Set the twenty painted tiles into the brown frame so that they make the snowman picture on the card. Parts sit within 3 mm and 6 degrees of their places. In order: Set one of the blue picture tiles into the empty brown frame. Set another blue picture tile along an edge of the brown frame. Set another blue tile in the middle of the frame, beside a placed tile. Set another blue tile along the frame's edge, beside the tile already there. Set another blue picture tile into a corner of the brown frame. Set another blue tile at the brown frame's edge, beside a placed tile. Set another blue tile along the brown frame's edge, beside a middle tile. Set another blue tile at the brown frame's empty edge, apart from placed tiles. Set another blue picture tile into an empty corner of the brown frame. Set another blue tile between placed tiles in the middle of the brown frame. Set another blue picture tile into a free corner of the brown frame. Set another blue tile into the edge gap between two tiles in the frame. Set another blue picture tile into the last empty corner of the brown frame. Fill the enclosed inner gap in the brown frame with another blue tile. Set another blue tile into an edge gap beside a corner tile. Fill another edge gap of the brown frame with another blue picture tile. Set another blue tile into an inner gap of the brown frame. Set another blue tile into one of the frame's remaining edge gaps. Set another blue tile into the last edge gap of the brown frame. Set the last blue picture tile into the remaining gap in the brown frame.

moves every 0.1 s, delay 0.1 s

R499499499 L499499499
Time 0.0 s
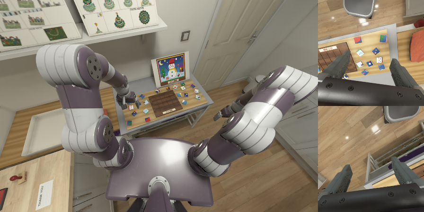C559 R611671325500600500400500506094e586554299 L453651339500600499400500505094e454538297

B502498503
B508491509
B516482518
B523474527
B530467535
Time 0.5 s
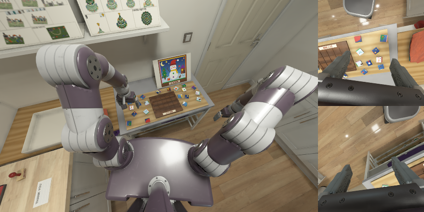C559 R612671326500600501400500506094e588555300 L454650339500600500400500505094e456538298

B536461541
B540457546
B542454549
B543454550
L499500499 B544454550
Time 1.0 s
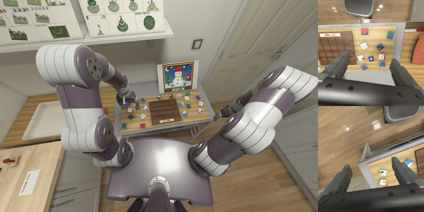C559 R611671326500600500400500506094e584555295 L453651339500600499400500505094e452538296

B542455548
B538459545
B533464539
B527471531
B520478524
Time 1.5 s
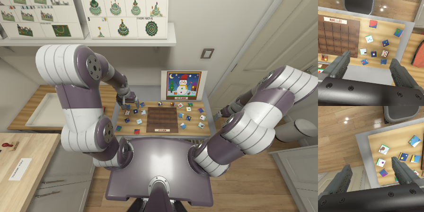C559 R610672325499600500400499506094e584554297 L452651338499600499400499505094e452538295

B512486515
hold
hold
hold
hold
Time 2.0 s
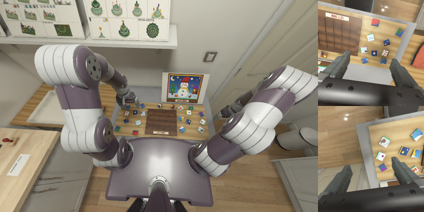C559 R611671325500600500400500506094e585554298 L453651338500600499400500505094e454538296

hold
hold
hold
hold
hold
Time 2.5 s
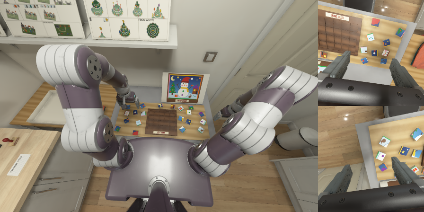C559 R611672325500600500400500506094e586555298 L453651338500600499400500505094e454538296

hold
hold
R500503500e500504500 L500503500e500504500
R500508499e500509500 L500508499e500509500
R499514499e500515500 L499514499e500515500
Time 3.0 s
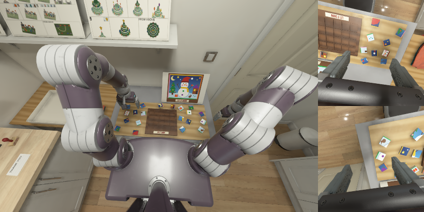C559 R611672326500600500400500506094e586554299 L453651339500600499400500505094e454537297

R499519499e500520501 L499520499e500520501
R499524499e501523501 L499525498e500523503
R499525499e502524502 L499525499e500523503
R499521499e501522501 L499521499e500521501
R499519498e500520500 L499519499e500520500
